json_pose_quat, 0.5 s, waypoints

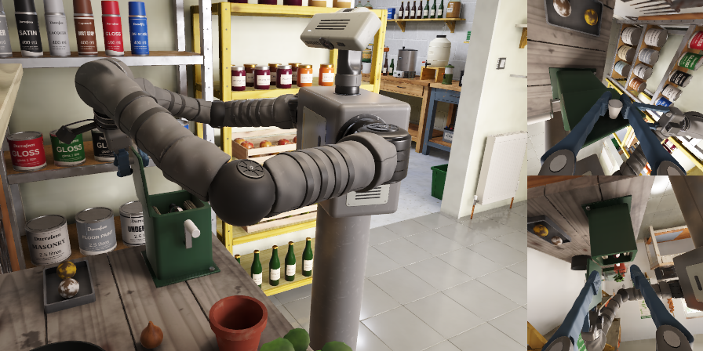R 494 -106 1125, -21 80 -56, -97 -26 0, 60. L 569 53 1157, 1 -59 -81, 26 -78 57, 15. Camera 450 990 1452, -20 -92 -33, -98 21 2
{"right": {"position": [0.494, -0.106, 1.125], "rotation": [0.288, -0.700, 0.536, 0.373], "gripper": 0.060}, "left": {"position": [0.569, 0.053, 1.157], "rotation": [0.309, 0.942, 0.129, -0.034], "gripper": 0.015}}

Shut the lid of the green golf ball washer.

{"right": {"position": [0.494, -0.105, 1.125], "rotation": [0.288, -0.700, 0.537, 0.373]}, "left": {"position": [0.513, 0.040, 1.163], "rotation": [0.272, 0.959, 0.019, 0.075], "gripper": 0.000}}
